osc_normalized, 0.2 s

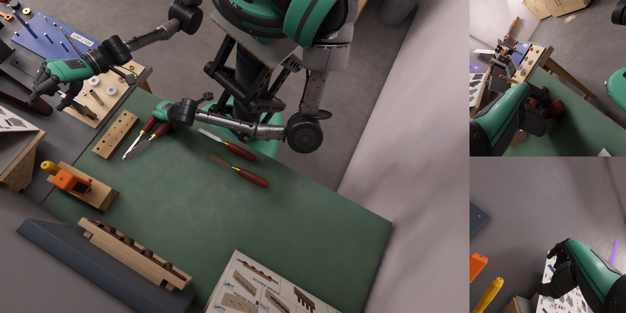R 608 -141 1114, 89 0 -46, 46 0 89, 37, tips 15 12 124, 15 82 125, 6 44 74, -10 40 66, -21 39 60. L 372 -31 838, 17 0 -99, 2 100 0, 21, tips 15 -28 124, 24 -63 125, 7 -64 125, -10 -40 59, -21 -40 53. Base. Camera 545 414 1732, -26 -21 -94, -70 71 4

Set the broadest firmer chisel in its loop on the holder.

[0.000, 0.000, 0.000, 0.000, 0.000, 0.000, 0.25, 0.000, 0.000, 0.000, 0.000, 0.000, 0.000, 0.000, 0.000, 0.000, 0.000, 0.000, 0.000, 0.000, 0.000, 0.000, 0.004, -0.001, 0.105, 0.000, 0.000, 0.000, 0.87, 0.000, 0.000, 0.000, 0.000, 0.000, 0.000, 0.000, 0.000, 0.000, 0.000, 0.000, 0.000, 0.000, 0.000, 0.000, 0.000, 0.000, 0.000]
